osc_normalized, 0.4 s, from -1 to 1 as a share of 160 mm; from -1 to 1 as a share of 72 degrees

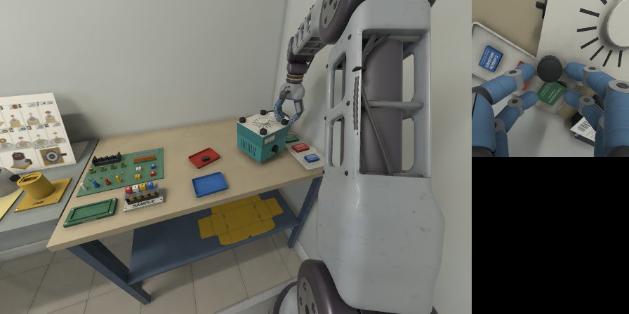R 890 -266 170, 0 0 -100, 83 56 0, 33, tips 18 -24 147, 18 24 146, -18 24 147, -18 -24 147. Base. Head -19 39. Camera 321 162 503, 74 -26 -63, -33 -94 0

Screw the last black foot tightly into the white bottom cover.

[0.039, 0.091, 0.002, 0.000, 0.000, 0.704, 0.49, 0.000, 0.000, 0.000, 0.000, 0.000, 0.000, 0.000, 0.000, 0.000, 0.000, 0.000, 0.000, 0.000, 0.000, 0.000, 0.000, 0.000]
